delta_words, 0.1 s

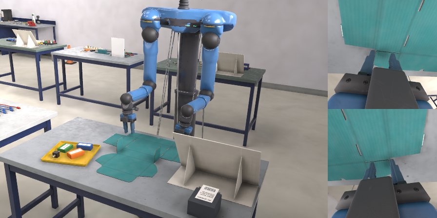R -195 859 1906, 10 99 -5, -90 11 43, 40. L 136 859 1749, -11 99 5, -90 -12 42, 41. Base. Camera 894, 1 34 94, 100 -4 0

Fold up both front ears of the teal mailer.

R right 3 down 15 away 25 tipaway 0 L right 17 down 15 away 17 tipright 1 B500500500
